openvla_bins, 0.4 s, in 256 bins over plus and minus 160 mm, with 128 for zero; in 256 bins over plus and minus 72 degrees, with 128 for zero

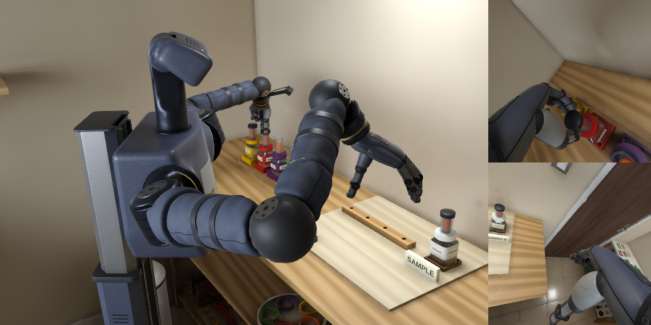R 269 58 1036, 5 92 39, 99 -2 -10, 96, tips 15 -12 123, 21 106 124, 4 106 125, -13 107 122, -28 104 102. L 82 -129 2034, 6 92 39, 4 39 -92, 32, tips 15 -22 124, 24 -68 125, 5 -69 126, -10 -43 56, -22 -42 51. Base. Camera 857, -5 -92 -39

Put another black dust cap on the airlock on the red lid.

128 128 128 128 128 128 255 128 128 128 128 128 128 128 128 128 128 128 128 128 128 128 128 125 127 128 128 128 112 128 136 129 128 122 128 128 121 129 128 128 129 128 128 129 128 128 128
